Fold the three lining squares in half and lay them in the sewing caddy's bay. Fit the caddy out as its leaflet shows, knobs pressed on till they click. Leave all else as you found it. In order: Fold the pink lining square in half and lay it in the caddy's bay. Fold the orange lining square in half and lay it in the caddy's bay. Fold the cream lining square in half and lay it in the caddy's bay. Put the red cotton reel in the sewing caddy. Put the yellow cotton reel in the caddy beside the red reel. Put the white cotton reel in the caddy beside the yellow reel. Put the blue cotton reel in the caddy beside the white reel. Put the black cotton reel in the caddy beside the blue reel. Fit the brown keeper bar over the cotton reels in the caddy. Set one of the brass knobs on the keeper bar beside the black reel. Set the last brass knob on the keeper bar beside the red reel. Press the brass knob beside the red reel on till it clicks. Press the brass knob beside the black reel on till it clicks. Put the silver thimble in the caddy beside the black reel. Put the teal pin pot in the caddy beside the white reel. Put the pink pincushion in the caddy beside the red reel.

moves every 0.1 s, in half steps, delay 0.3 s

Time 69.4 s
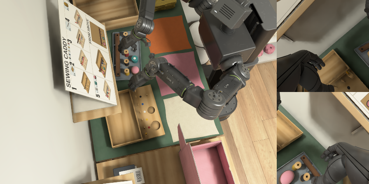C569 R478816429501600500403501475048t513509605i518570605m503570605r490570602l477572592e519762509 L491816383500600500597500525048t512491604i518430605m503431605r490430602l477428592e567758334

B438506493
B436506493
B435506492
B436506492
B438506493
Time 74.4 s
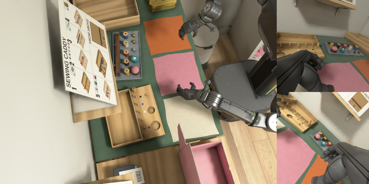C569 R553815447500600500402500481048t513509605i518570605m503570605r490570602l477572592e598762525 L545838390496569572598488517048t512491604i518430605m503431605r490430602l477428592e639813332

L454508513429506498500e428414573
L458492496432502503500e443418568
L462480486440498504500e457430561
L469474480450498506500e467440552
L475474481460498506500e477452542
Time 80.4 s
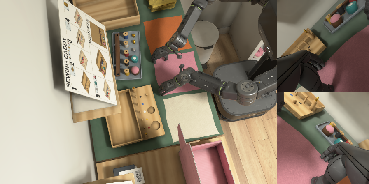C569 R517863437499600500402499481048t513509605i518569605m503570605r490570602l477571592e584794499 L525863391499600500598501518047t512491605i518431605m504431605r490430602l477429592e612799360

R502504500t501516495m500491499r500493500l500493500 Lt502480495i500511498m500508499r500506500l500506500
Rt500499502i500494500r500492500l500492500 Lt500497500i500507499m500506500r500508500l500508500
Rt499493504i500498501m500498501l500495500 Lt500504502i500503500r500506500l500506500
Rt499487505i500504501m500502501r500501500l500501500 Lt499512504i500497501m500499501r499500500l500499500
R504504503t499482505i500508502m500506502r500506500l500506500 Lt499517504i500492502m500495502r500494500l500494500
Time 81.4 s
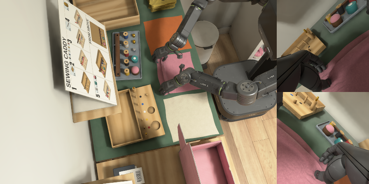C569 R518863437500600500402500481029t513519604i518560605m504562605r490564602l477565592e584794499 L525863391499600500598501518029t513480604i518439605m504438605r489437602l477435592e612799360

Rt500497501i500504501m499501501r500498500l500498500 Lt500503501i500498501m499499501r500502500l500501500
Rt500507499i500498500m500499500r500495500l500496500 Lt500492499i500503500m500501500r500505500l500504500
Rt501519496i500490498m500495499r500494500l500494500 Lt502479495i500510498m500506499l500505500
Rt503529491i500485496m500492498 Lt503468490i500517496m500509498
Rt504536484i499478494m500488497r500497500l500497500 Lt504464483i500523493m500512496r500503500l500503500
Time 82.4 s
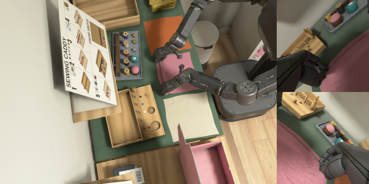C569 R517863437500600500402500481000t514544596i517552603m503552602r490555602l477557592e584794499 L525863391499600500598501518000t515455596i518450603m503449602r489444602l477443592e612799360

R502506500t499493504m500500501l500497500 Lt499505502i500494502m500497501r500504500l500504500
Rt499493504i500498500r500497500l500497500 Lt500493499i500501500m500501500r500505500l500505500
R502508500t500494503m500500501 Lt502482494i500506498m500504499
Rt500495502r500498500 L502506498t502479492i500508497m500505498
Rt500498501l501499500 Lt504474486i500514494m500508497r500502500l500502500
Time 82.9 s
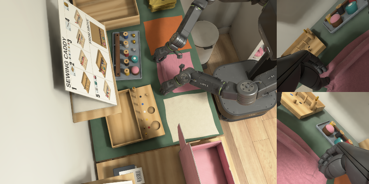C569 R517863437500600500402500482000t513538601i517550604m503551604r490549602l476551592e584795499 L525863391499600500598501518014t513473604i517447605m503444605r489446602l477445592e612799360

R504506501t500497501i500500501l501499500 Lt503480488i500514494m500507498
Rt500504498i500497499m500499500 Lt503483489i499514494m500506498
Rt502514494i500492498m500496499r500499500l500499500 Lt499517507i499499502m500498503
R504506501t502519491i500489496m500495498 L502504502m500498503
R504504501t502515492 Li500500502
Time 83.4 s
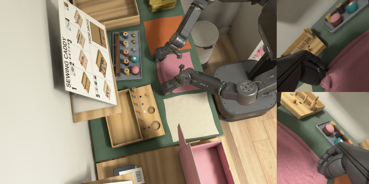C569 R517863437500600500402500482002t513535602i517549604m503550604r490547602l477549592e584794499 L525863391499600500598501518000t514453597i519450603m503453602r489449602l477448592e612799360

Rt504522485i499483492m501493497r500499500l500499500 Lt500503502i500500501m500499501r500503500l500503500
R500500500500500500500t500487505i500502501m500502502r500502500l500501500 L500500500500500500500t502483494i500506498m500503499r500504500l500504500
Rt500493504i499500500r500499500l500499500 Lt504471485i499513494m500507497r500504500
Rt502508497i500492497m500499500 L502500500t505469481i499516492m501509496r500503500l501503500
Rt505526484i499485493m500493497 Lt504476484
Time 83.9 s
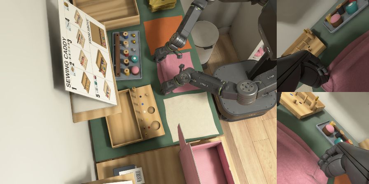C569 R517863437500600500402500481000t513544599i517548604m504546603r490546602l477548592e584794499 L525863391499600500598501518000t513464603i518452605m503451605r489452602l476450592e612799360

Rt506529480i499483492m500492496l500499500 Lt505479486
Rt506525482r500499500 Lt500514505i501499501m499498502r500499500
Rt501487505i502500502m500502502r500503500l500503500 Li501500501m499498502r500497500l500497500
Ri500502502 Li501501501
Ri499504502 Li502501501
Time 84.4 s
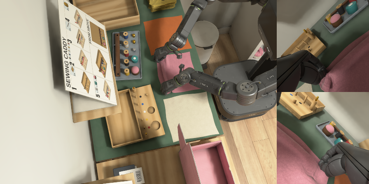C569 R517863437500600500402500482000t512547598i519546604m503545603r490545602l477547592e584794499 L525863391499600500598501518000t512456600i516452604m504454604r489455602l477453592e612799360

Ri499504501m500503501
Ri499504502
Ri499504501
Rt501495501
Ri500505501 Li500499500
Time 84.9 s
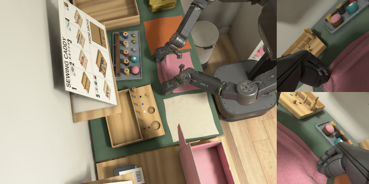C569 R517863437500600500402500482000t512534604i518546605m503547605r490548602l477550592e584794499 L525863391499600500598501518003t512469604i518453606m503452605r489452602l477450592e612799360

Rt501495501i500504501
Rt501495501 Li500498500
Rt501495501
Ri500504501
Rt501495501
R504500501 L502500502t501501500
R504498501t501492501i500507501m501504500r500503500l500503500 L502496502t501504500i500495500m501497500r500497500l500497500
R502492500t501486501i501514500m501510500r500509500l500507500 L502492500t501511501i499489500m501490500r500492500l500493500
R502488500t501480500i501521499m500514500r500513500l500514500 L502486500t501518500i499482499m501484500r500487500l499488500
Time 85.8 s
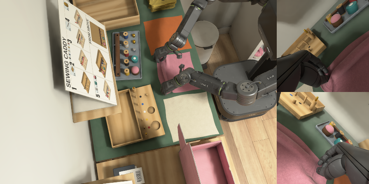C569 R517863437500600500402500482004t513531604i517548605m503547605r490548602l477550592e584794499 L525863391499600500598501518003t512469604i518453605m503453605r489452602l477450592e612799360

R502482500t500483499i500522498m500517500r500516500l499514500 L502482500t500518500i499483500m500483500r500483500l500487500
R504480501t499486499i500516499m500518500r500517500l499518499 L504480501500500498500t499517500i500484500m499483500r500482500l499482500
R504480501t499491499i500508500m500514500r500515500l501514499 L504480501t499513500i500488501m499486500r500485500l500484499
R504482501t499494500i500503501 L504482501
R508482502i500500501 L506484501
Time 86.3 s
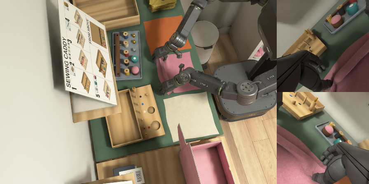C569 R517861437500600500402500482044t514510604i518571604m503564605r490564603l476565592e584793500 L524861391499600500598501518039t513486605i517434605m504436605r489436603l477437592e612797359

R512484502l500501500 L512486502
R514486503m500501500 L514486503
R516488503 L515488505
R513492505 L514492503
R511494504 L512494502
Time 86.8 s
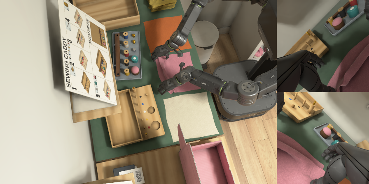C569 R518858437500600500402500482060t513503604i518576605m503575605r490576603l477577591e584791501 L525858391500600500598500518060t512497605i517425606m503424605r489424603l476423591e613796358

hold
hold
hold
hold
R504500501t500506500i500496500m500495500r500496500l500495501 L507500506t500495500i500503500m500506500r500505500l500505501
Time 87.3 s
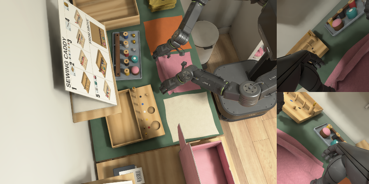C569 R520856438500600500402500482060t512503604i518575605m503576605r490576603l477577591e584790503 L527856392500600500598500518060t512497605i517425606m503424605r489424603l476423591e614795357

R504502503500500498500l500495501 L511500508t500489500i500509500m500511500r500510500l500511501
R503504505i500496500m500495500l500496500 L516500511i500510500m500511500r500510500l500505500
R501506504t500506500i500497500m500499500r500497500l500500499 L518500514t500496500i500508500m500505500r500505500l500503499
R502510502t501518498i500491499m500495499l500502499 L519502516t500497500m500502500r500503500l500502500
R502512502t500504500i500498500m500499500l499503498 L520504514t500496499i500503499m500502499
R502514500t500496500i500501500 L516510511t501485497i500508498m500505499
R502514500 L511514506t500499500i500501500m500501500
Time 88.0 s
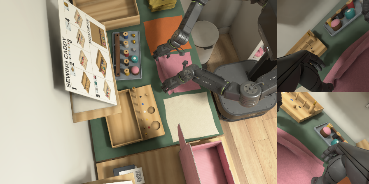C569 R520857439501600500402501482048t513510604i518570605m503571605r490571603l478569593e584790503 L530857394500600500598500518040t512488605i517435606m503435605r489434603l477431592e614795356

R502512500 L505518503i500498501m500499501
R504512503 L504520501i500496501e499506504
R504510503 L502518500
L502514500
R502502500
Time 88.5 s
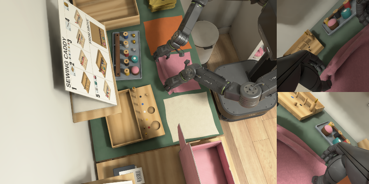C569 R520860438501600500402501482047t513510604i518569605m503569605r490570603l477569593e584792502 L532859395500600500598500518034t512483604i517437606m503437605r489435603l477434592e614796356

hold
hold
hold
hold
R502500500
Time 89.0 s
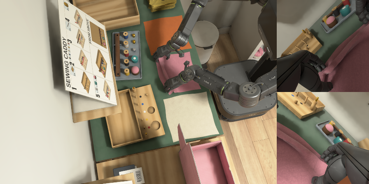C569 R520862439501600500402501482047t513509604i518569605m503569605r490570603l477569593e584792502 L532862395500600500598500518036t512485605i517436606m503436606r489435603l477434592e614796356

R502502500 L502500500
R502504500 L502502500
L504504501
R504502501 L504504501
R504502501t500498500i500502500m500502500r500501500l500501499 L502504500t500502500i500498500m500498500r500498499l500498500
R502504500l499504499 L500502500t500503500i500497500m500497500l500497500
R498504502t500498500i500502500m500502500r500502500l499505498 L498502500t500502500i500498500m500498500l500499500
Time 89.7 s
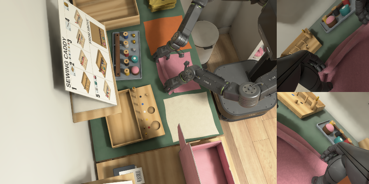C569 R520862439501600500402501482047t513509604i518569605m503569605r490570603l477569593e584793502 L532863395500600500598500518036t512485605i517436606m503436606r489435603l477434592e614797356

Rt500498500i500502500m500502500r500502500l500505499 L494502499t500504500i501494500m500494500r500496500l500496500
R496504499t500498500m500503500r500502500l500505499 L494502499t500502500i501496500m500496500r500498500l500499500
Rt500497500i500504500m500504500r500503500l500505498 L492502498t501506500i501491499m500491500r500495500l500495499
R496502499t500498500r500501500 L494502499t501502500i500494499m500495500r500499500l501499499
Rt500497500i500507500m500506501r500503500l499504499 L494502499t500506500i500490499m500490500r500494500l500494499
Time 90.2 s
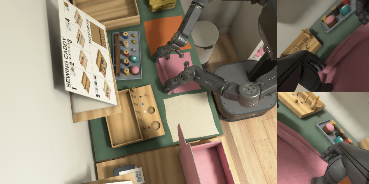C569 R520863439500600500402500482052t512507604i518571605m503571605r490572603l478572592e584793502 L531863395500600500598500518044t512489605i518433606m503432605r489432602l476430592e614797357

R496502501t500499500i500506500m500504501r500501500l499503499 L494502499t500502500i500498500m500494500r500498500l500498500
Rt500497501i500507500m500507501r500503500l499505498 L494502499t500506500i500496501m501489500r500493500l500496500
R496504499i500502500l500503499 L494502499t500503500i500501501m501493500r500497500l501500500
Rt500496500i500501500m500509500r500504500l500504499 L492502498t500507500i500496501m500489500r500494500l500496499
R496504499t500496500i500501500m500509500r500504499l500503499 L492502498t500504500i500498500m500493500r500497500
